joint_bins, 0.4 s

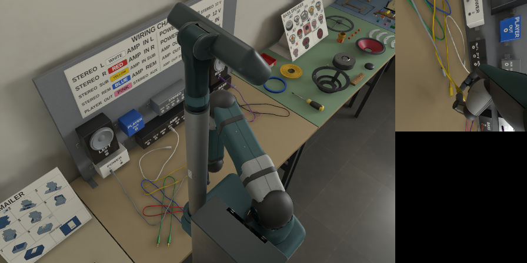R joints -69 66 116 -51 -48, 252 468 54, 54 16 -83, -27 96 1, 1, tips 17 34 106, 19 56 108, 7 45 63. Torso joints 803. Base. Camera -382 -157 1326, 45 46 -77, 71 -70 0

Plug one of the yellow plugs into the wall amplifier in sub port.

106 116 156 80 105 2 128 130 127 129 126 127 128 128 128 128 128 128 128
